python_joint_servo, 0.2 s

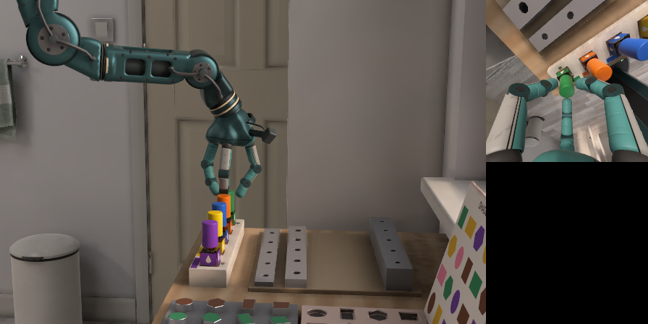R joints 16 10 75 6 -50 169, 473 -102 96, -7 1 -100, -99 13 7, 35, tips 0 -26 152, 22 12 152, -23 13 152. Torso joints 844. Base. Camera -172 -1321 422, 48 86 -19, 87 -49 0
arm.servo_j([0.274, 0.174, 1.314, 0.112, -0.866, 2.954])
arm.gripper.move(0.035)
arm.move_thumb(0.000, -0.026, 0.152)
arm.move_index(0.022, 0.012, 0.152)
arm.move_middle(-0.023, 0.013, 0.152)
torso.move(0.844)
base.move(0.000, 0.000, 0.000)

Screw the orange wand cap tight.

arm.servo_j([0.276, 0.174, 1.318, 0.119, -0.871, 2.942])
arm.move_thumb(0.000, -0.025, 0.152)
arm.move_index(0.022, 0.013, 0.152)
arm.move_middle(-0.022, 0.013, 0.152)
